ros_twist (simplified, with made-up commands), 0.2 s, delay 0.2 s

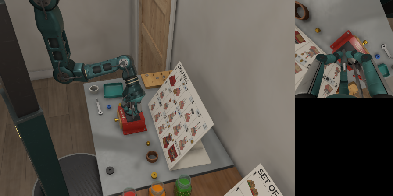R 297 -223 118, -2 1 -100, 0 100 1, 7, tips 0 -11 152, 12 7 152, -10 6 152. Base. Camera -202 -985 1025, 45 59 -67, 81 -58 3

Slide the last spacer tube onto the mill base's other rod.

twist: {linear: {x: 0.000, y: 0.000, z: 0.000}, angular: {x: 0.00, y: 0.00, z: 0.00}}
gripper: {position: 0.000}
thumb: {thumb_x: 0.000, thumb_y: -0.019, thumb_z: 0.012}
index: {index_x: 0.020, index_y: 0.015, index_z: 0.015}
middle: {middle_x: -0.021, middle_y: 0.014, middle_z: 0.014}
cmd_vel: {linear: {x: 0.000, y: 0.000}, angular: {z: 0.00}}
